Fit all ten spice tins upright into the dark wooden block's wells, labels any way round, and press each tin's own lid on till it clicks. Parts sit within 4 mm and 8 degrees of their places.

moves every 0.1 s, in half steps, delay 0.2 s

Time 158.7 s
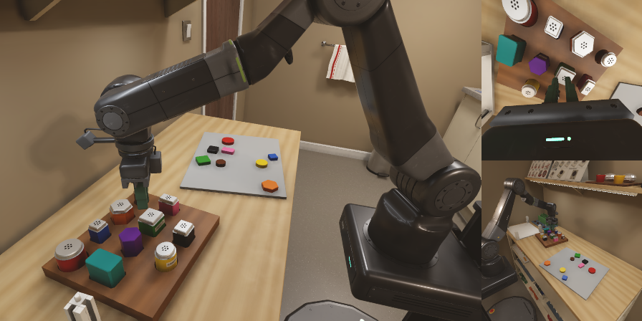C531 R456598366500600500479500598013e534491356

R527508605500492500540
R527508603500494500536
R527510603502494499500
R527510605502494499500
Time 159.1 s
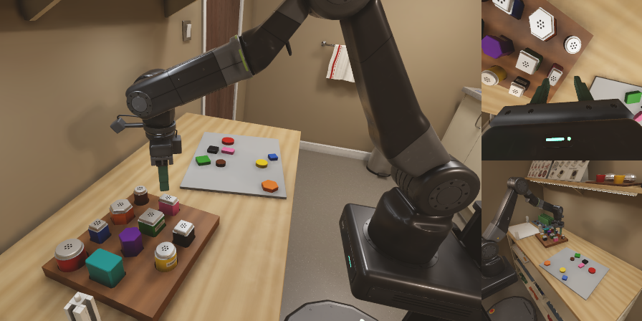C531 R462600389500600499474501597053e536489368

R527510603500494500500
R527508603501492502500
R527508603503492501500
R527510603502494499500
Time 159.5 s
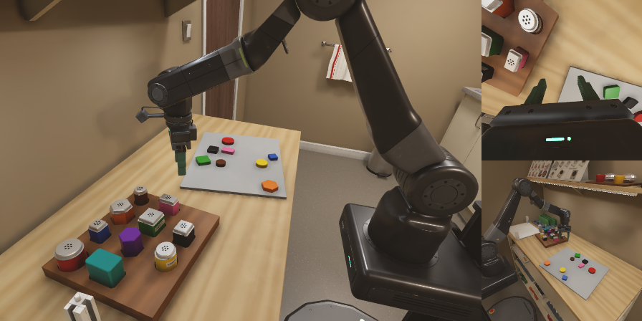C531 R467602413500600499469501595063e536490379

R526512601500494500500
R526514601500494500500
R525516599502494499500
R524524587502494499500
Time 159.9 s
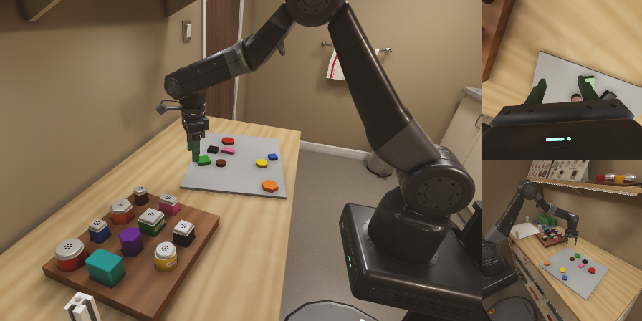C531 R473605436500600499464501593063e536493391

R518528570
R511528541501498502500
R507524515
R503514501
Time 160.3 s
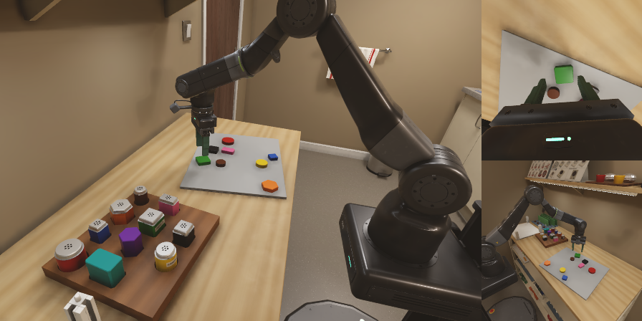C531 R477611454500600500461500592063e535499403

hold
hold
hold
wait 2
R501498496
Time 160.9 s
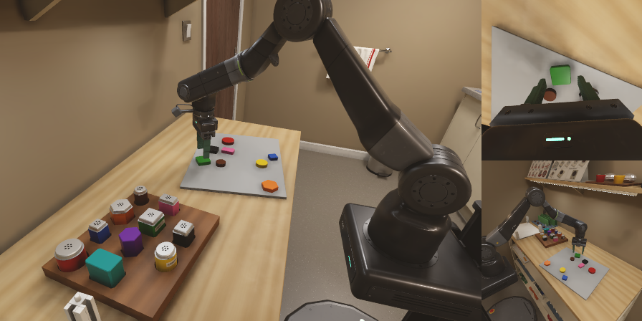C531 R477613455500600500460500592063e535501405

hold
R501498496
hold
hold
R502516499
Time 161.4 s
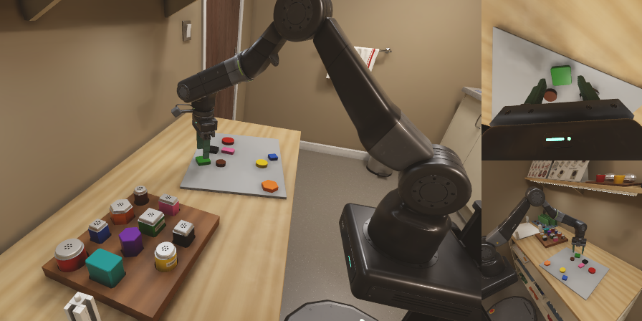C531 R477613454500600500460500592063e534501404

R504534499
R504538499
R501530497500498500500
R501516497
hold
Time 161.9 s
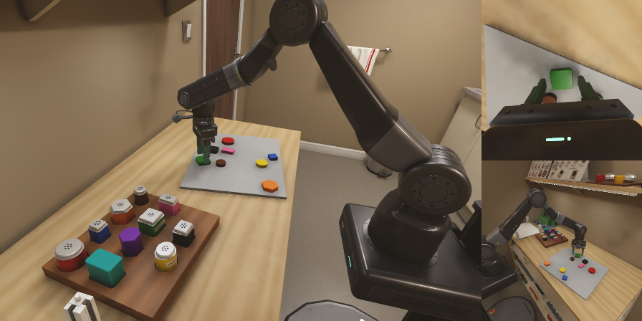C531 R477619454500600500460500592063e533504405

hold
hold
R502498499500500500470
hold
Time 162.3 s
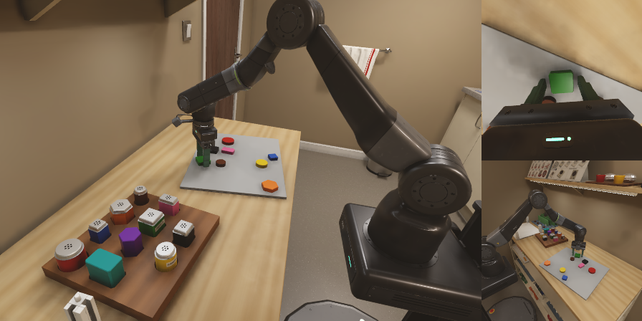C531 R477622454500600500460500591063e532505406

hold
hold
hold
hold
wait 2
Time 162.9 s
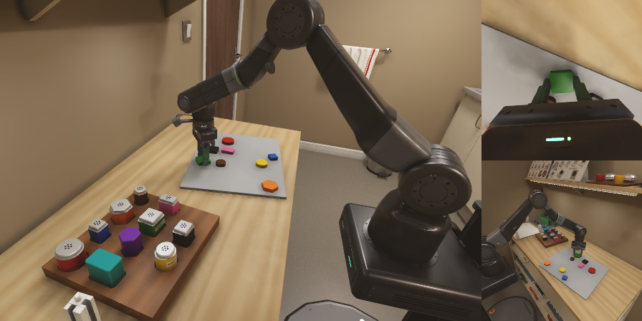C531 R477622454500600500460500591045e532505406

R501480497
R500458494502502499500
R497442478502506499500
R492440456500510500500
R486446431500516500500
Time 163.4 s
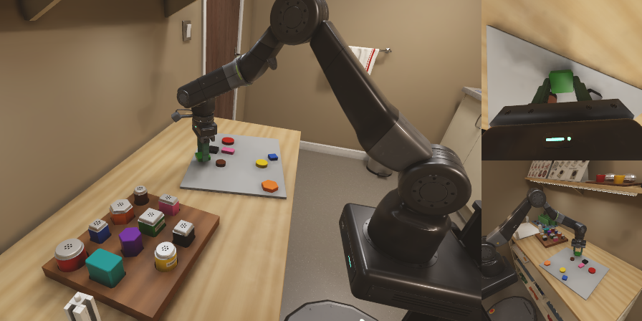C531 R477614452500600500462500592045e534501403

R483456413500520500500
R482468403500522500500
R481474401498524501500
R481478401498524501500
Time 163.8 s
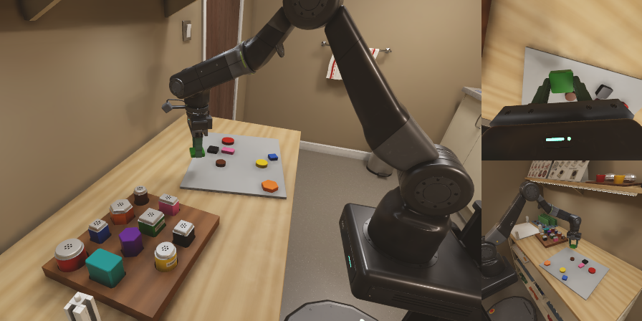C531 R474605437500600501473499596045e536494395

R481478401500524500500
R480480399500524500500
R480480399500524500500
R479478402498524501500
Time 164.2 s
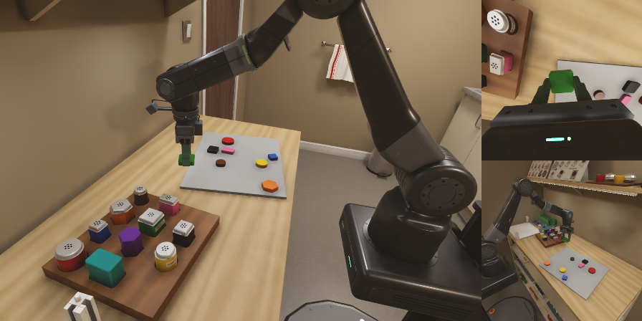C531 R469600416500600501492499600045e538489383

R479478402498524501500
R481480401500526500500
R481482401500526500500
R481484401498524501500
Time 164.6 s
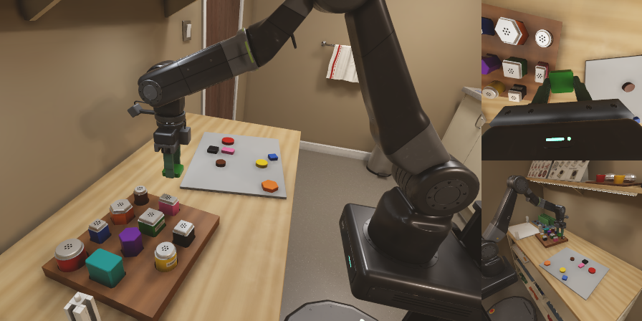C531 R464596393500600500510500599045e539487372

R482490405498522501500
R485500419500520500500
R488508437500516500500
R493516464498510501500
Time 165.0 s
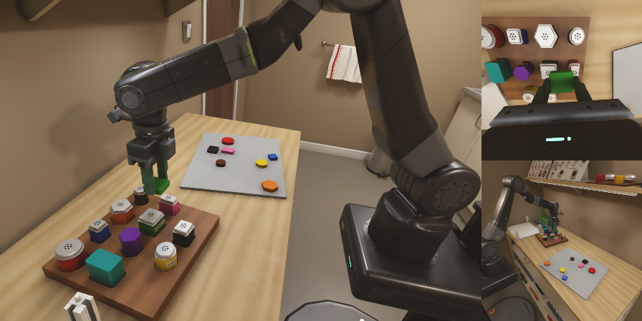C531 R460594372500600500528500596045e539487361

R498520488
R502514499
hold
hold
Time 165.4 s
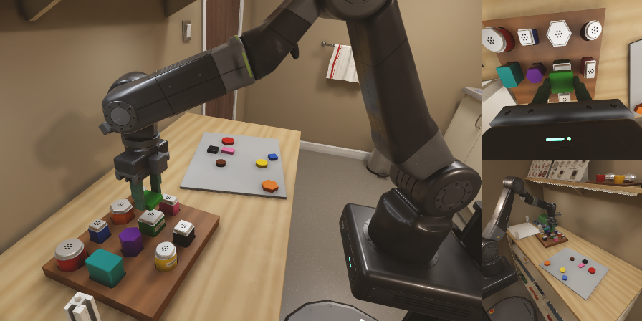C531 R458598365500600500534500594045e536489357

hold
hold
hold
R503498503
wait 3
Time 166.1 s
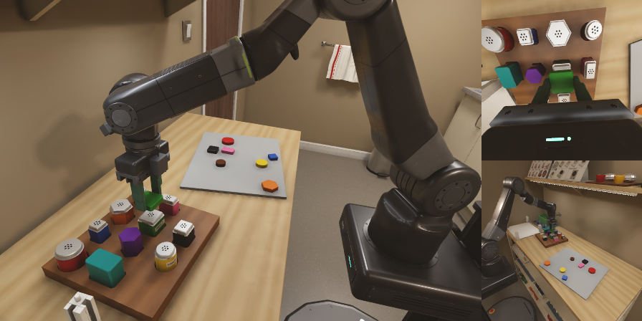C531 R458597366500600500534500594045e536489357

R503518501
R501536502
R500540500
R502534499
R503528501
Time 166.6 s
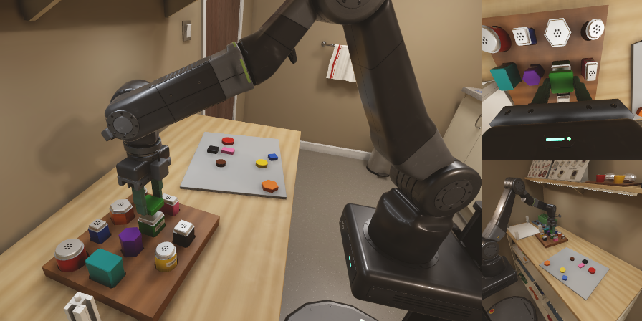C531 R458602366500600500534500594045e534491357

R503520501
R503512501
hold
hold
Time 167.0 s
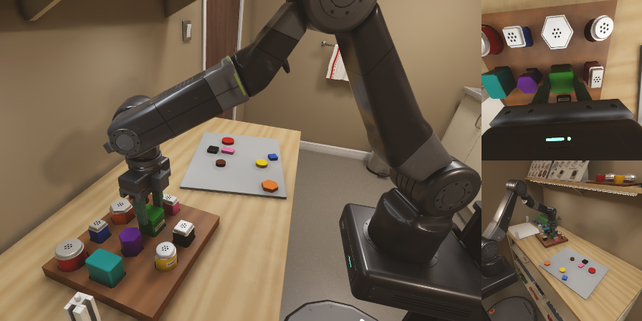C531 R458608366500600500534500594045e531493357

R502504499500500500511
hold
hold
R503502501
R503490501
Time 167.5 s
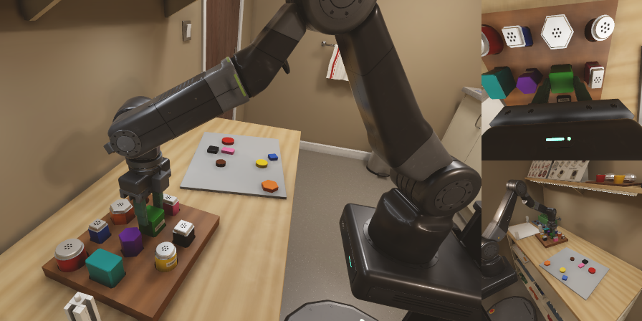C531 R458609366500600500534500594056e531494357

R503480501
R502476499
R502478499
R503486501
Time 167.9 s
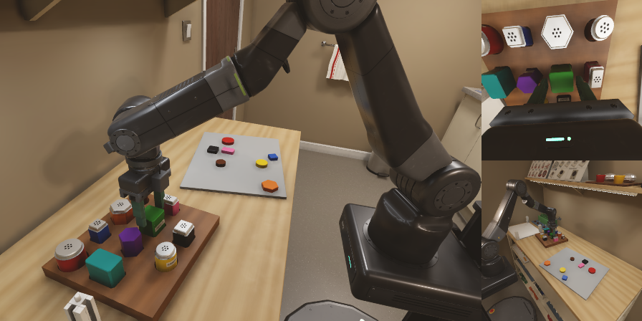C531 R458607366500600500534500594056e532493357

hold
hold
R502498499500500500460
R502498499500500500460
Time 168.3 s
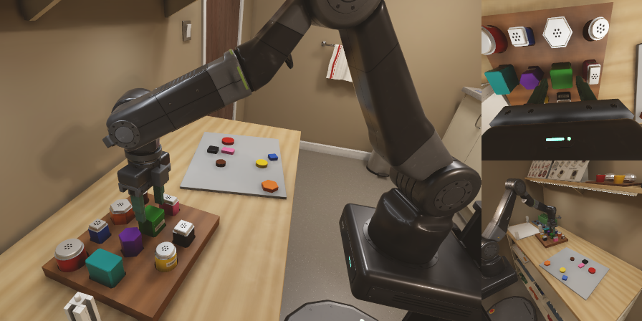C531 R458604366500600500534500594056e533492357

R501498502500500500460
R501498502
hold
R502498499500500500463
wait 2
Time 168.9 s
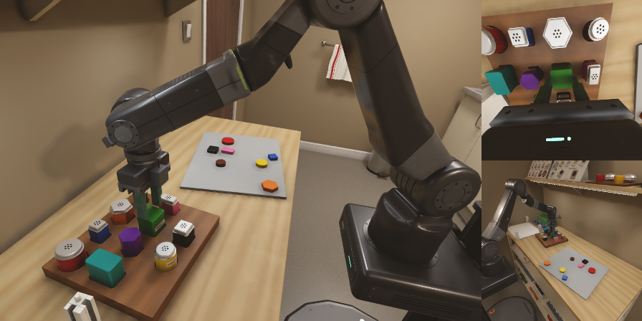C531 R458604366500600500534500594029e533492357

R503500501
R503506501
R503514501
R503518501
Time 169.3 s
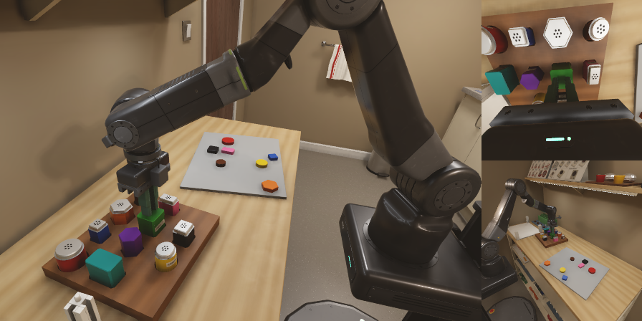C531 R458604366500600500534500594014e533492357

R503520501
R503528501
R503532501
R503532501
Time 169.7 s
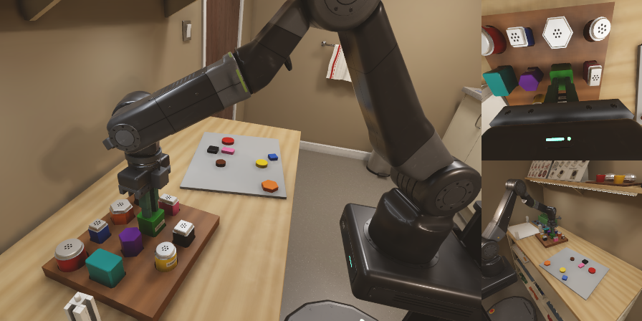C531 R458606366500600500534500594014e532493357

hold
hold
R503512501
R505492503
R516470512
